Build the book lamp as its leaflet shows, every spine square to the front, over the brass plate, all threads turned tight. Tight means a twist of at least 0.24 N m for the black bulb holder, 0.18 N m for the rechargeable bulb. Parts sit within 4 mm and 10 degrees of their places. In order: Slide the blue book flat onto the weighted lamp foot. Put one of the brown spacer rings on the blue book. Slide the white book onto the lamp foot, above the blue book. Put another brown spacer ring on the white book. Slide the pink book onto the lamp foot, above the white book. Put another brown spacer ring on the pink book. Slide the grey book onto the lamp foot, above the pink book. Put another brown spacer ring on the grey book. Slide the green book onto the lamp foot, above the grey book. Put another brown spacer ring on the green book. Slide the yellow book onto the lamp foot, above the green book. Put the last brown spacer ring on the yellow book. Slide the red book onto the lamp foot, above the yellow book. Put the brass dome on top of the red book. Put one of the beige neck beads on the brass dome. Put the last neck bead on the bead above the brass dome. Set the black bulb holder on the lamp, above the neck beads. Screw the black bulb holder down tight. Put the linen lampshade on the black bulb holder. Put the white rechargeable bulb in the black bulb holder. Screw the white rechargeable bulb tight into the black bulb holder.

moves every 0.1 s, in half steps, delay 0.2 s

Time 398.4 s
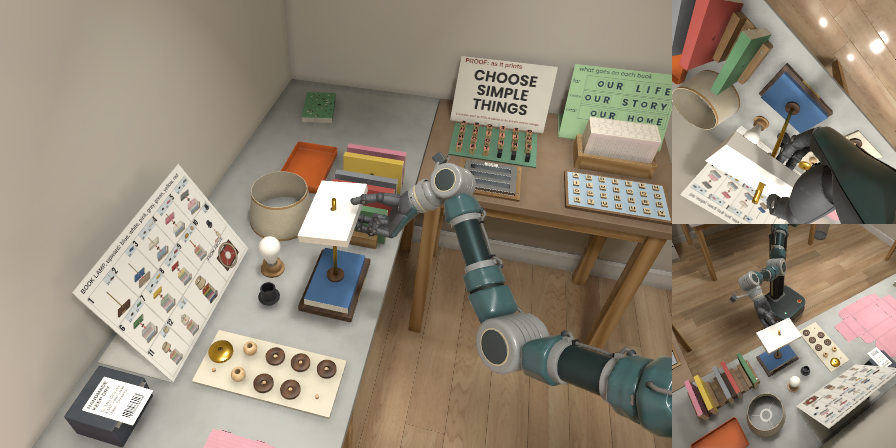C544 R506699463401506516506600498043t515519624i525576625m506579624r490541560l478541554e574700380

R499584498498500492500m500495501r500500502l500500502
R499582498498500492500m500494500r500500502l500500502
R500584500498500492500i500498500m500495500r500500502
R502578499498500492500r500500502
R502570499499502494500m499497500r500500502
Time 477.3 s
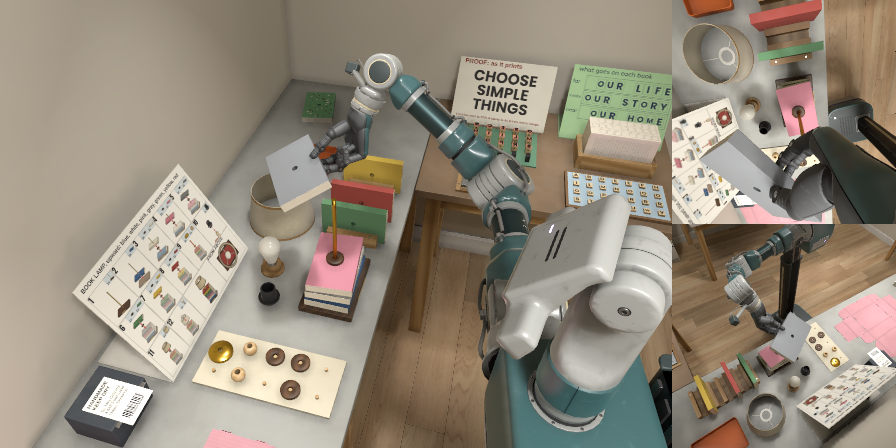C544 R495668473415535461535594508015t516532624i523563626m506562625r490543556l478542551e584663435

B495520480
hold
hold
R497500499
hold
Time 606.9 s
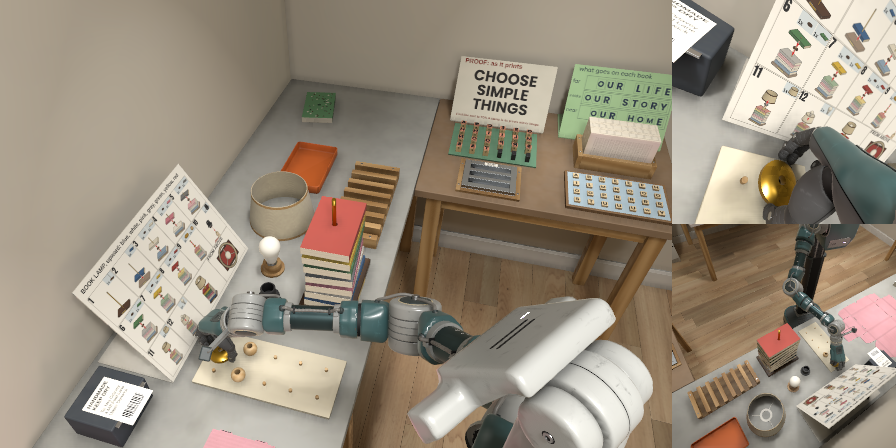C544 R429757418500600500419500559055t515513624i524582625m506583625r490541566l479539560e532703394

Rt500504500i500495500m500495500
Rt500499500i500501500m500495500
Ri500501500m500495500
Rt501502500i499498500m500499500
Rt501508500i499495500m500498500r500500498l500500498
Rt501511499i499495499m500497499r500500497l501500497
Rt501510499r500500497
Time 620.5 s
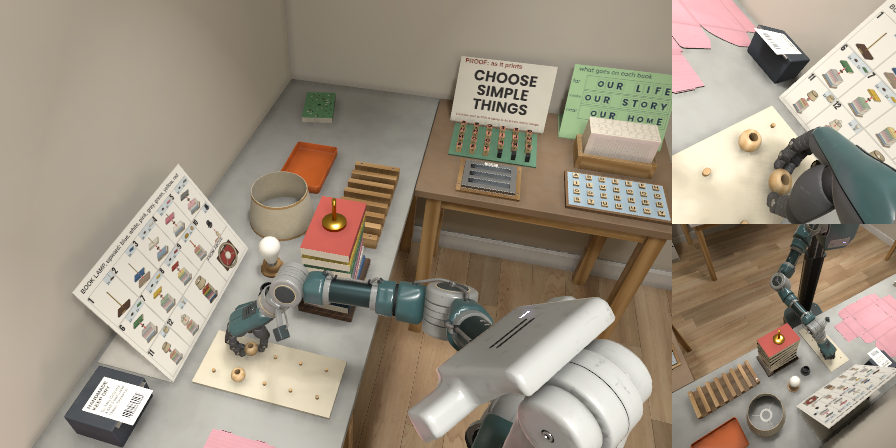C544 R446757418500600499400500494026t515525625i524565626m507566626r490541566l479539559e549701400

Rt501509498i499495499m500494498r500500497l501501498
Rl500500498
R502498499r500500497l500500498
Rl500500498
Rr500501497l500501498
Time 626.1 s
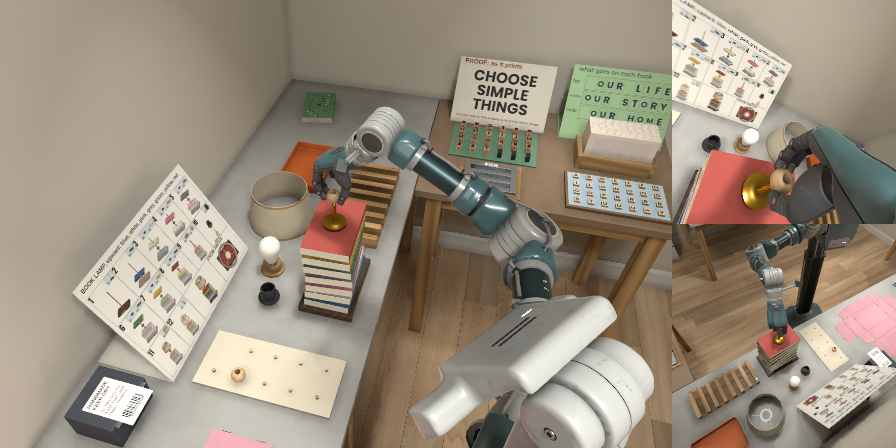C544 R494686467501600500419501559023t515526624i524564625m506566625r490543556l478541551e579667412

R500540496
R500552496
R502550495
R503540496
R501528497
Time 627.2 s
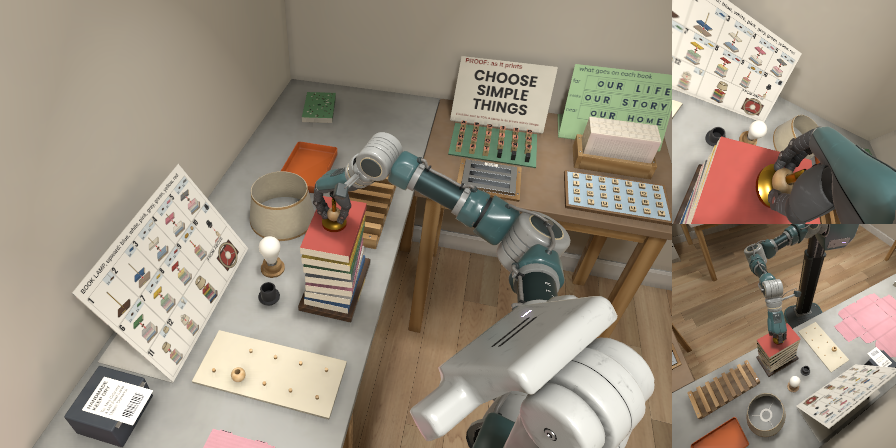C544 R494700467501600500419501559022t515527624i523563625m506566625r490543556l478541551e583669411

Rt500499500m500501500
Rt500499500i500502500m500502500
R500498496t500498500i500502500m500502500
Rt500497500i500503500m500503500
Rt500492500i500510500m500508500r500499502l500500502
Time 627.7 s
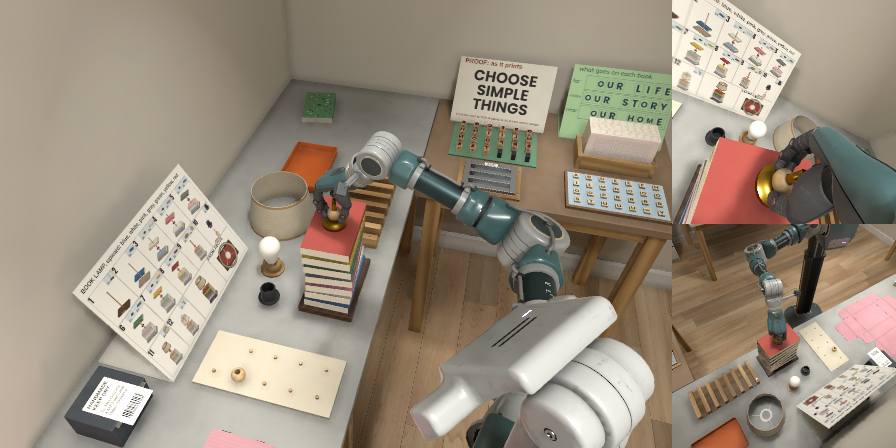C544 R494699467501600500419501559026t515525624i524565625m507568625r490543556l478541551e583669411

Rr500498506l500499503
Ri500507500l501498506
Rl500499504
R501496497t500501500i500500501m500499500r500500502l500500503
R501476497t500501500i500499500m500499500r500500502l500500502
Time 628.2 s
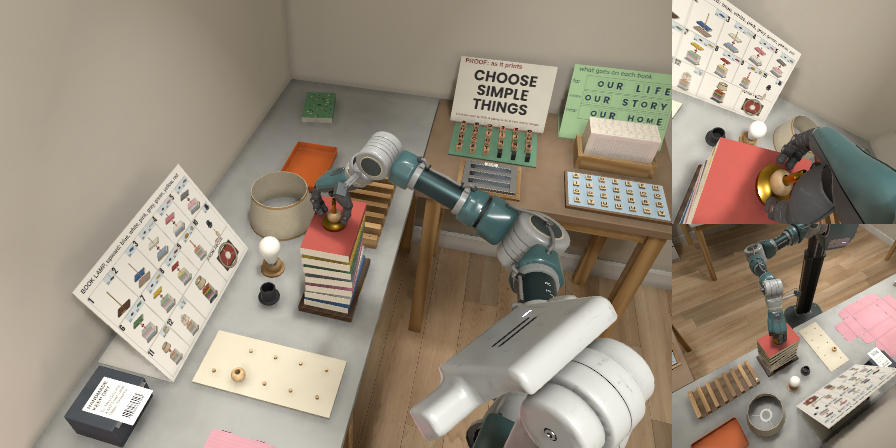C544 R494699467501600500419501559043t515518624i524576625m507576625r490541562l478540556e583669411

R501450497i500499500r500500502
R501420497r500500502l501500501
R498406492500498500500r500500502l501500501
R478438471501486502500
R454490445501474502500l500499501
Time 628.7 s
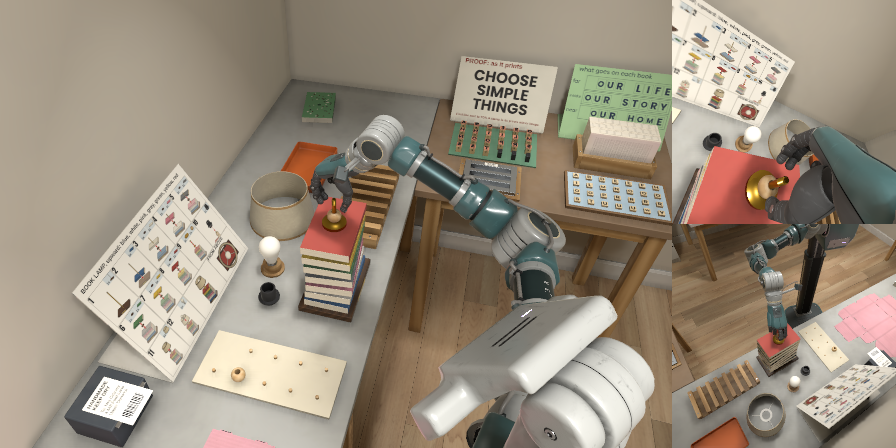C544 R494685467500600500419500559041t515519624i524575625m507575625r490541565l479540559e579667412

R439530428501470502500
R436544422501472502500e484522499
R438552422501474502500e486522498
R438554422501474502500
R438556422501474502500
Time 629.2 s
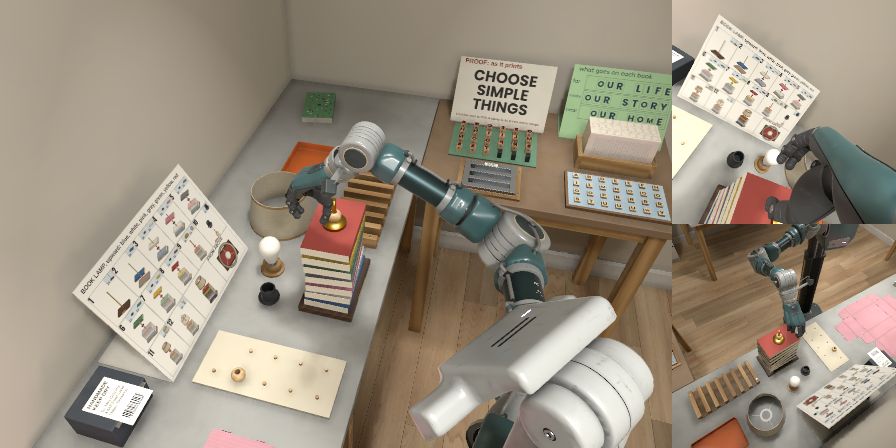C544 R479690450499600501408499538041t515519624i524575625m507575625r490541566l478539560e574671412

R439556423501474502500
R442558424501474502500
R443560423500474500500
R443562423500472500500
R444560425501472502500
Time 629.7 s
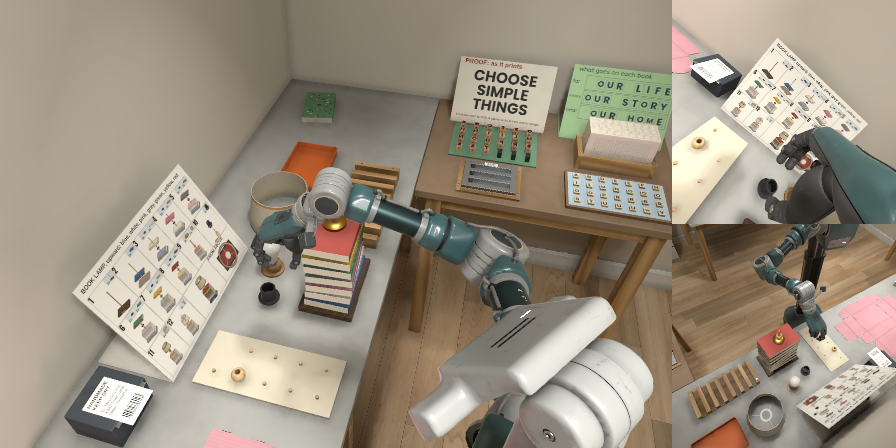C544 R465704433498600501402498518041t515519624i524575625m507575625r490541566l478539560e568678412

R445564427501470502500
R447566426500468500500
R449570430502466499500
R452574432502466499500
R460576442499466498500
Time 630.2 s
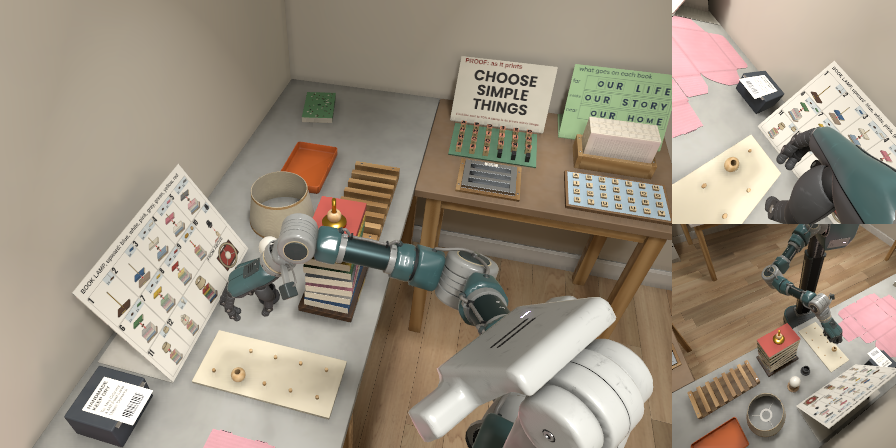C544 R448723412498600501401498487041t515519624i524575625m507575625r490541566l478539560e553690407

R468574454499468498500
R481564471499472498500
R492548484499478498500
R498526492499488498500
hold
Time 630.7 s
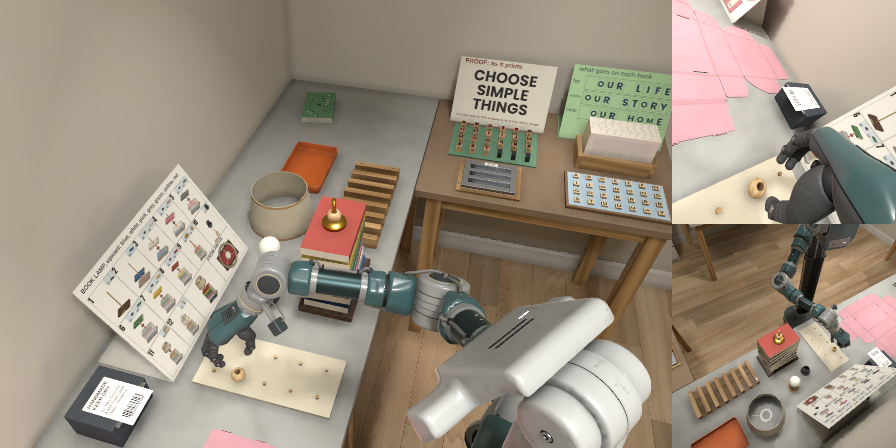C544 R441741402500600500408500461041t515519624i524575625m507575625r490541566l478539560e544697402

hold
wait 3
R500500500
hold
hold
hold
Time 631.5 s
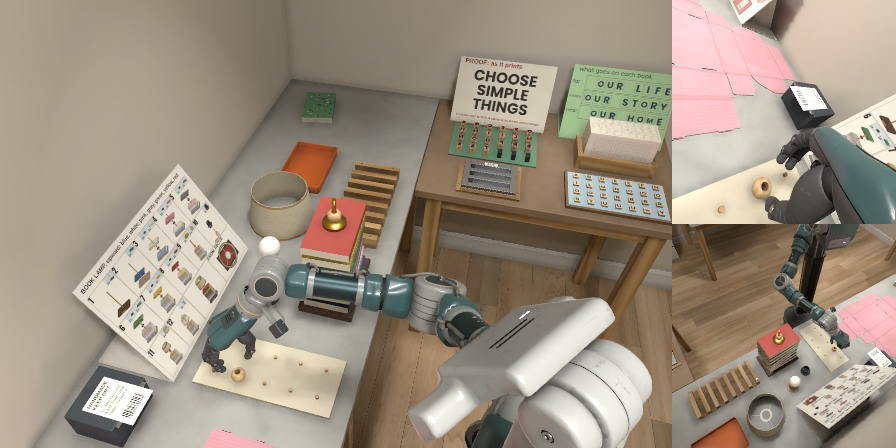C544 R441742402500600500408500460041t515519624i524575625m507575625r490541566l478539560e543697401

R501518497
R501536497
R503546496
R501540497e499508494
R503536496
R501530497
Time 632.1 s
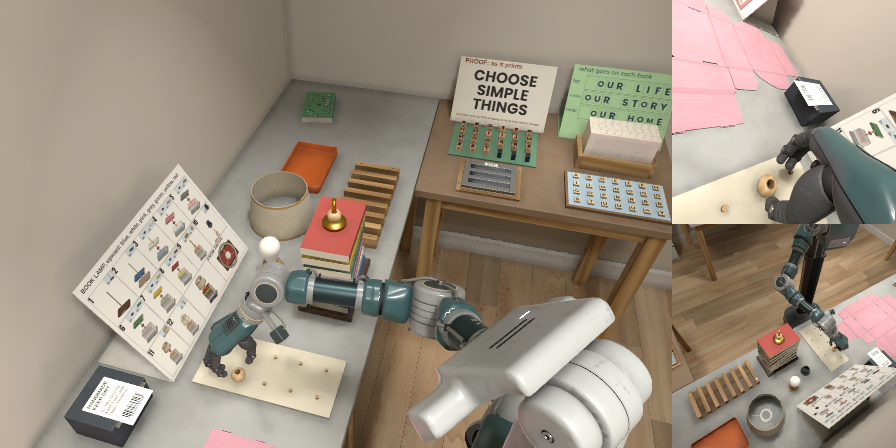C544 R441750402500600500408500460041t515519624i524575625m507575625r490541566l478539560e543700400

R501530497
R501526497
R501516497
hold
Ri500501500
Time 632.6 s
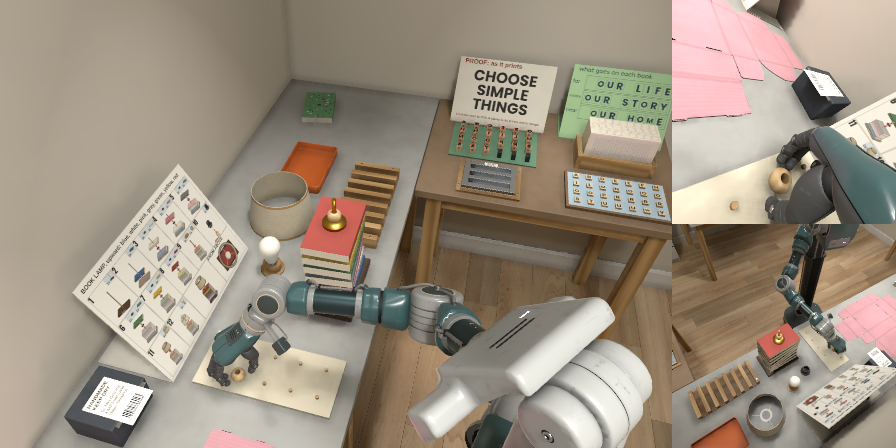C544 R441757402500600500408500460041t515518624i524575625m507575625r490541566l478539560e542702398

hold
R501502497t500502500i500498500m500498500
R501498497t500504500i500496500m500496500
R501494497m500496500
R502492499t500504500i500495500m500496500
Rt500504500i500496500m500496500
Ri500496500m500496500
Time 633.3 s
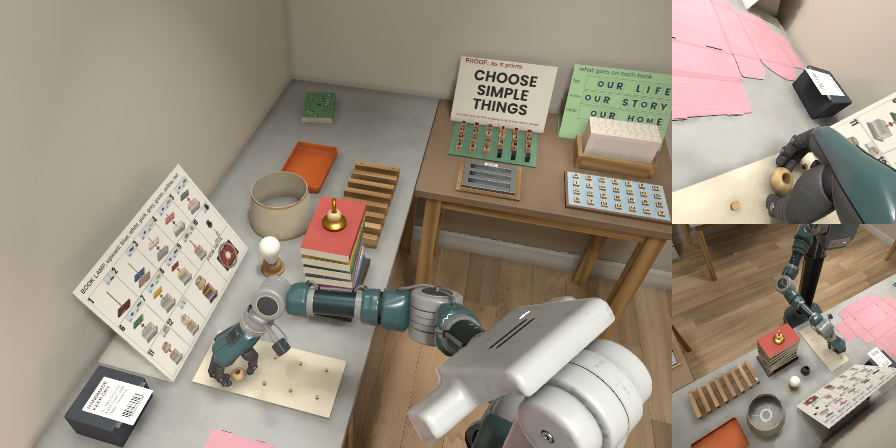C544 R441757402500600500408500460033t515522624i524570625m507570625r490541566l478539560e542702398

Rt500504500i500496500m500496500
Rt499504500i500496500m500495500
Rt499499500i500495500m500501500
R501498497t500504499i500499499m500499499
R501488497t501510498i499498499m499496498r500500498l501501498
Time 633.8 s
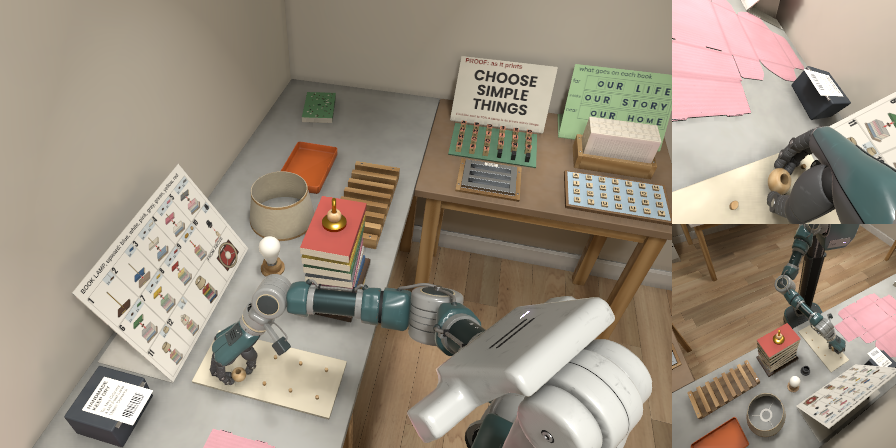C544 R441756402500600500408500460027t515524625i524565626m507567626r490541566l478539560e542702398

R501474497t501512498i499498499r500500497
R501454497t501508498m500496499r500500497l501500497
R504436498500498500500t501509498i500495499m500495499r500500497l501500497
R511416512r500500497
R522404527t501510498m500494498r500500497l500500498
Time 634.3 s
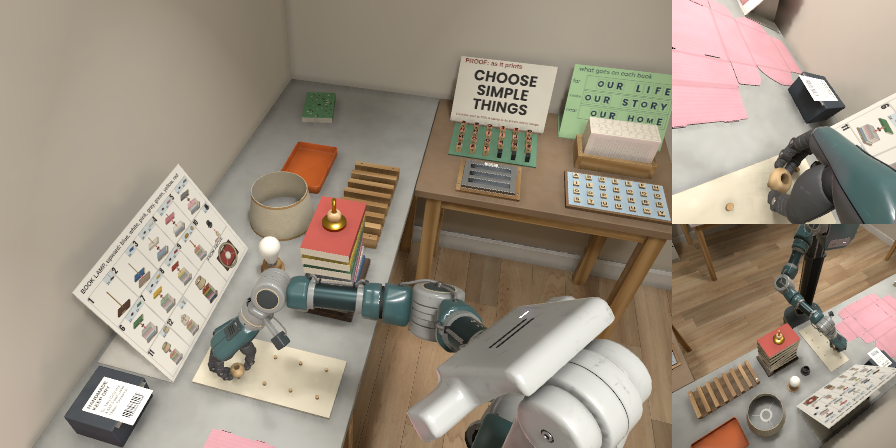C544 R441748402500600500409500459025t515526624i524566625m506567625r490540562l479539556e543699400

R531402540500504500500i499495499r500500497l500500498
R540406547500510500500t501511497l500500498
R543410554500514500500t501513497i499494499m500494498r500501497l500501498
R546416560499516498500i499494498
R547420562499518498500m500493498l500501499
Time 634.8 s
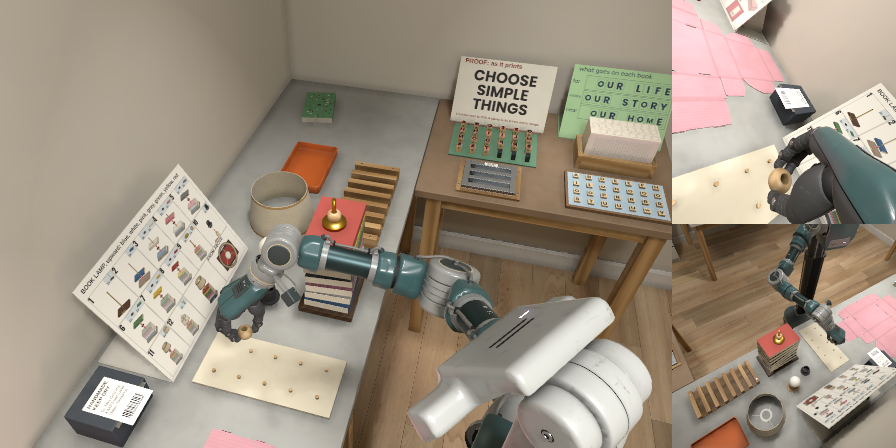C544 R448726412500600500407500463024t516526624i524565625m506566625r490540559l479540553e548691406

R549422562500520500500t501513497r500501499l500501499e537456520
R550422564500520500500t501514497
R553424565500520500500r499501499l500501499
R552428568500520500500
R555430569502522499500
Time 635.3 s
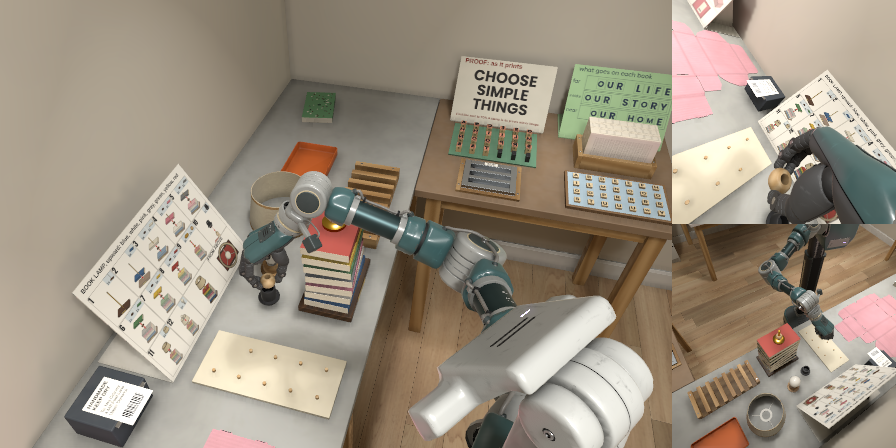C544 R463704431500600500402500482024t516526624i524565625m506566625r490542556l478542551e560678412

R556432570501522497500
R557434572500522500500
R558438574500522500500
R560442575502524499500
R561446577502524499500
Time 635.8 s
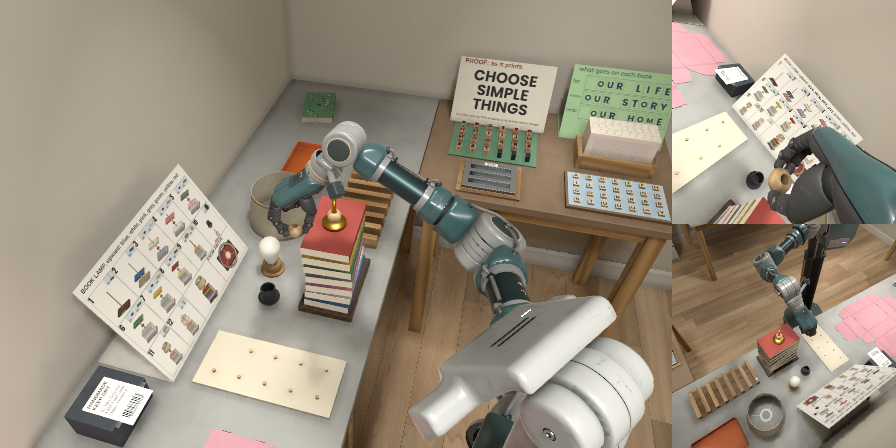C544 R477687450500600499400500501024t516526624i524565625m506566625r489542556l478542551e566670414

R561452577502524499500
R561464577502524499500
R558478571500522500500
R544502552500518500500
R527522531502512499500
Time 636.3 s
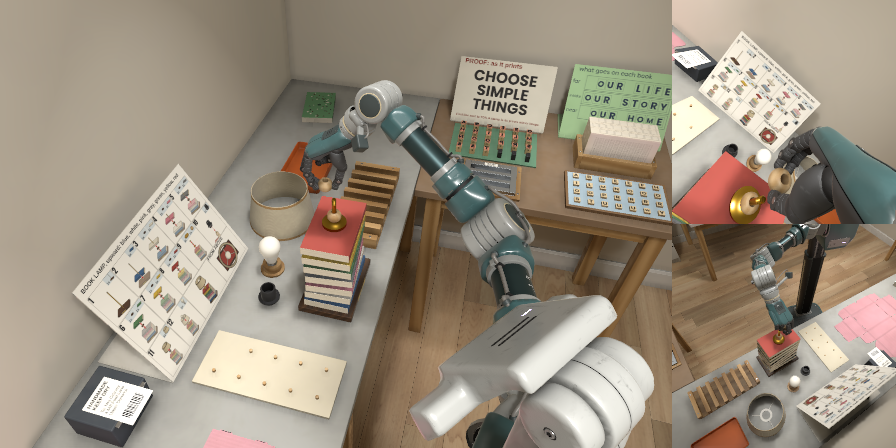C544 R493676471500600499403500522024t516526624i524565625m506566625r489542556l478542551e567663415

R513520512502506499500
hold
R500498496
hold
hold
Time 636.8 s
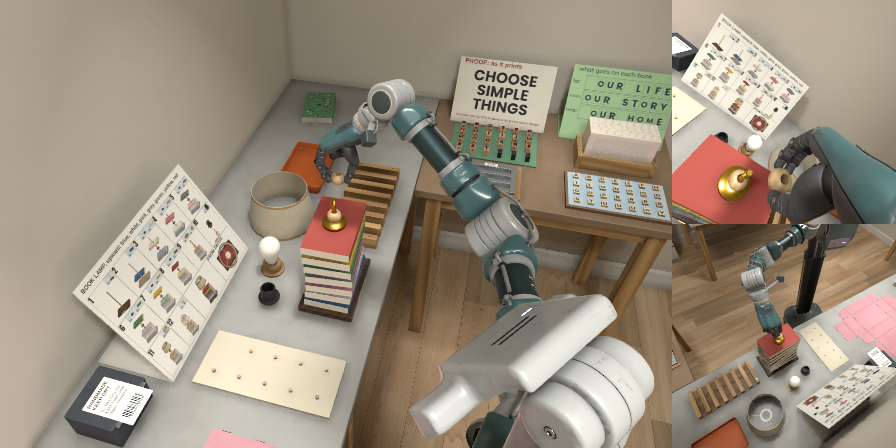C544 R497680476500600499404500528024t516526624i524565625m506566625r489542556l478542551e569664414

hold
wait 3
R498500479
R495504464e527504495
R494506456e531502495
R493506459
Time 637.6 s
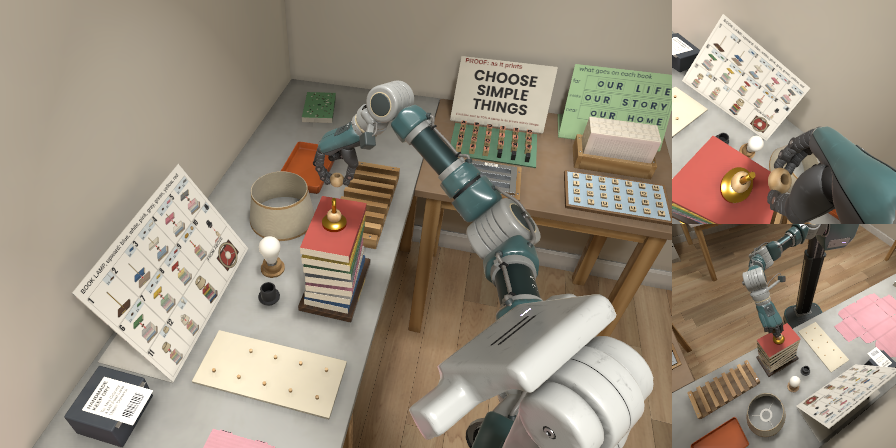C544 R496680472500600500404500528024t516526624i524565625m506566625r489542556l478542551e572664414

R494510470
R495514485
R496514496
R497508499
R499506498
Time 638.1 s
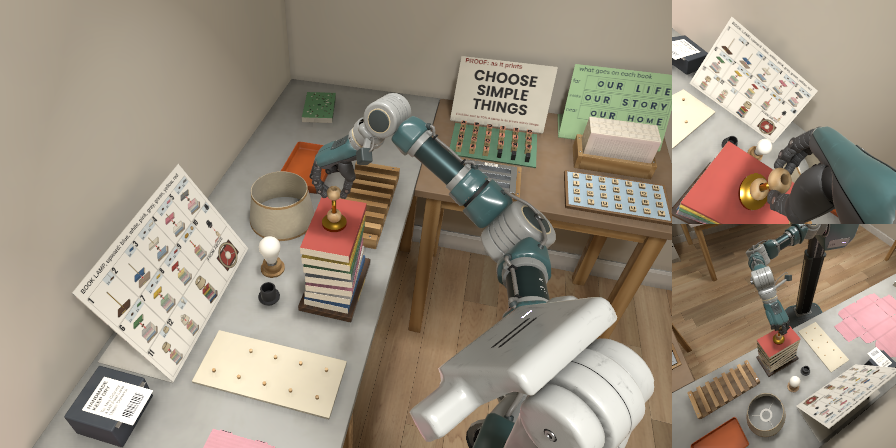C544 R494683467500600500404500528024t516526624i524565625m506566625r489542556l478542551e576665413

R499506498
R501506497
R500506496
R500504496
R500500496
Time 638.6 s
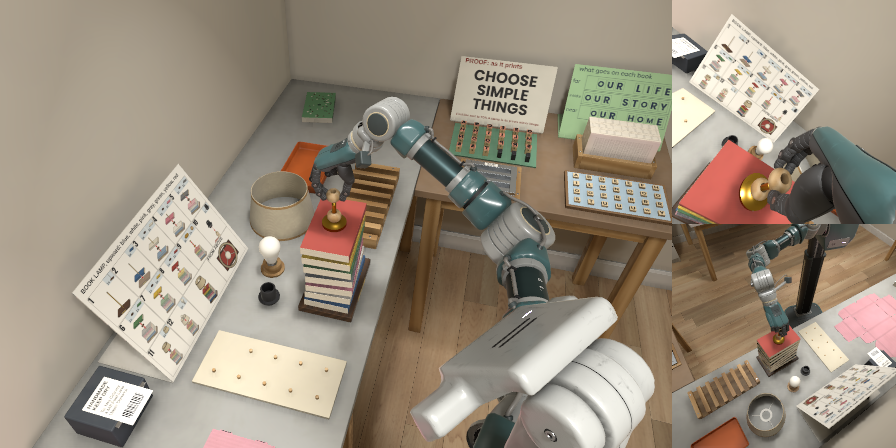C544 R494685467500600500404500528024t516526625i524565625m506566625r489542556l478542551e576666413

hold
hold
R500518496
R500536496
R500538496
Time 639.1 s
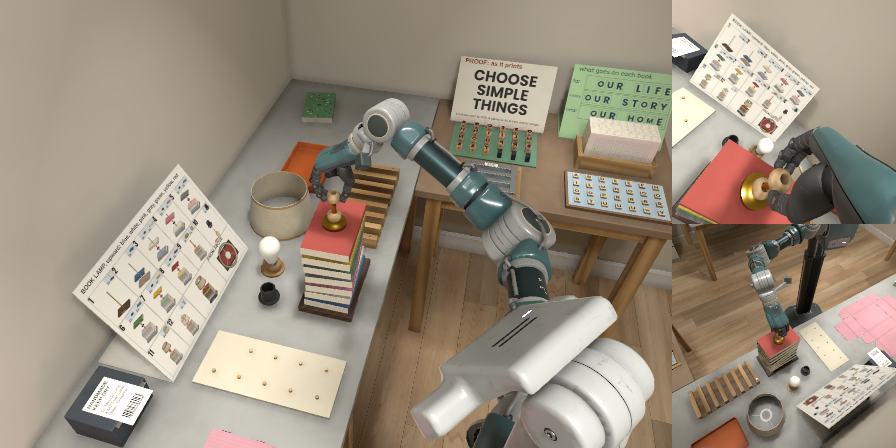C544 R494687467500600500404500528024t515526625i524565625m506566625r489542556l478542551e576666413

R500526496
R500514496
hold
hold
hold
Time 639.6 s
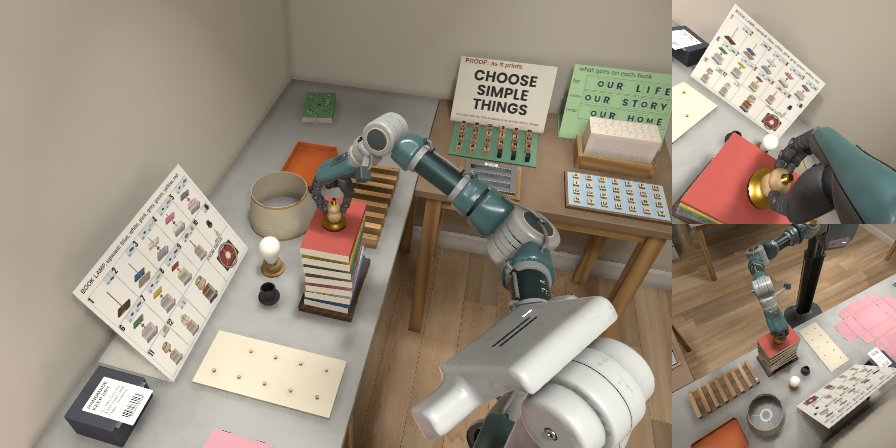C544 R494693467500600500404501528024t515526625i524564625m506566625r489542556l478542551e578668412

R500496496t501507499i499497500m500496499
R500494496t501500500i500499500m500499500
Rt500499500i500501500m500501500
Rt500499500i500502500m500502500
Rt500499500i500503500m500503500
Rt500498500i500503500m500503500
Rt500493500i500509500m500508500r500500503l500499503
